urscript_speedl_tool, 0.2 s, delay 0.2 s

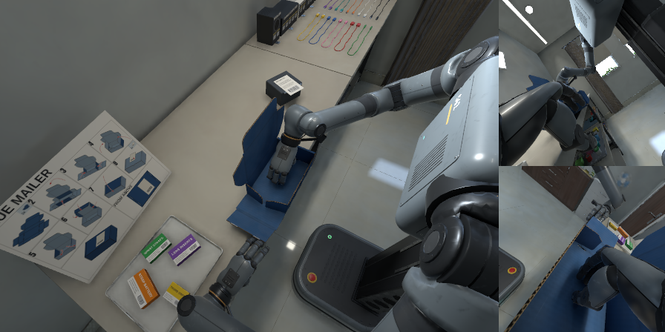R 95 743 439, 2 100 2, -53 3 -85, 23, tips 17 27 124, 25 66 124, 6 67 125, -14 67 121. L -2 756 164, 46 69 55, -40 72 -57, 63, tips 17 -7 124, 27 -86 125, 6 -86 125, -16 -86 121. Base. Camera 1565, -3 84 55, 100 4 0

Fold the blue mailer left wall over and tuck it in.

speedl(in_tool([0.000, 0.000, 0.000, 0.00, 0.00, 0.00]), a=5) # right
rq_move(69) # right
set_thumb([0.000, -0.044, 0.001]) # right
set_index([0.000, 0.043, 0.004]) # right
set_middle([0.000, 0.046, 0.001]) # right
set_ring([-0.004, 0.045, 0.001]) # right
speedl(in_tool([0.059, 0.083, -0.007, -0.10, -0.32, -0.35]), a=5) # left
rq_move(88) # left
set_thumb([0.000, 0.000, 0.000]) # left
set_index([0.000, 0.000, 0.000]) # left
set_middle([0.000, 0.000, 0.000]) # left
set_ring([0.000, 0.000, 0.000]) # left
set_base([0.000, 0.000, 0.00])
